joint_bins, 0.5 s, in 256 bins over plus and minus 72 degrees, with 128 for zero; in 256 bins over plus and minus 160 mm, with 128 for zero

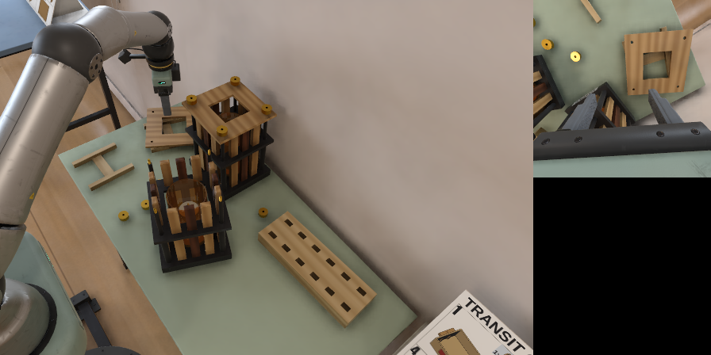R joints -30 56 13 65 -12 61 72, 574 394 215, -1 0 -100, 48 87 0, 76. Torso joints 592. Base. Camera 214 -436 985, 42 46 -78, 78 -62 6

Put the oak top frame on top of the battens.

123 154 125 107 128 123 129 176 128 128 128 128
